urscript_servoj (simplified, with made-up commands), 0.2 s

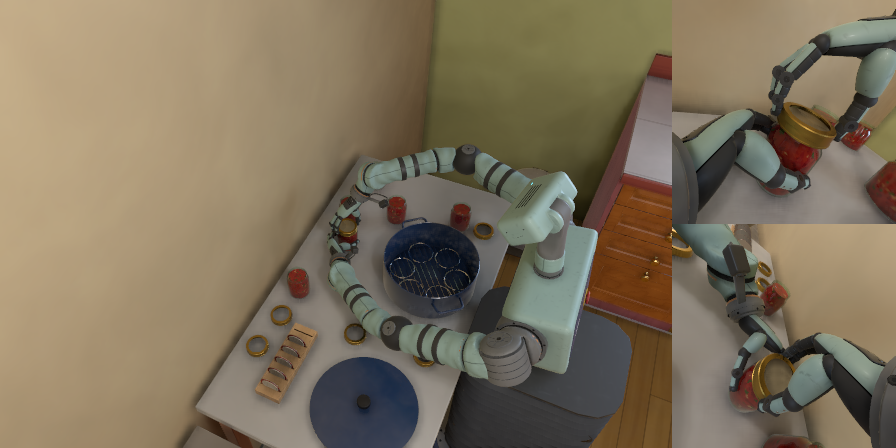R joints 88 48 -74 68 115 -58 1, 654 -124 935, 0 -1 -100, 65 76 -1, 58, tips 12 4 105, 18 74 106, 4 75 105. L joints 71 10 -53 37 140 -28 2, 655 -126 880, -16 -93 -34, -99 17 0, 60, tips 12 -4 105, 18 -75 105, 3 -76 105. Torso joints 217. Base. Camera 105 937 2345, 32 -57 -76, -90 -44 -4
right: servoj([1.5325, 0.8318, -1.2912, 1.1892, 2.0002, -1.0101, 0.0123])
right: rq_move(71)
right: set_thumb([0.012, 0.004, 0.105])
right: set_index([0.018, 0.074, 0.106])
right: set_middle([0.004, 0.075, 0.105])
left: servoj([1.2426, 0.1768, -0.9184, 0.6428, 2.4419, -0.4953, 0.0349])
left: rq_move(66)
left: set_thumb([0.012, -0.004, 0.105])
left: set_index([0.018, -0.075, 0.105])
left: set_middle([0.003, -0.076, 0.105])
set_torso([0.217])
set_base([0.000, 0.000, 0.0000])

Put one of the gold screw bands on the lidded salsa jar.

right: servoj([1.6453, 0.8768, -1.4982, 1.3760, 1.6091, -0.9140, 0.7996])
right: rq_move(119)
right: set_thumb([0.015, 0.029, 0.103])
right: set_index([0.017, 0.058, 0.105])
right: set_middle([0.004, 0.065, 0.104])
left: servoj([1.2427, 0.1791, -0.9179, 0.6431, 2.4422, -0.4947, 0.0358])
left: rq_move(114)
left: set_thumb([0.014, -0.027, 0.102])
left: set_index([0.018, -0.062, 0.105])
left: set_middle([0.004, -0.066, 0.104])
set_base([0.000, 0.000, -0.0003])
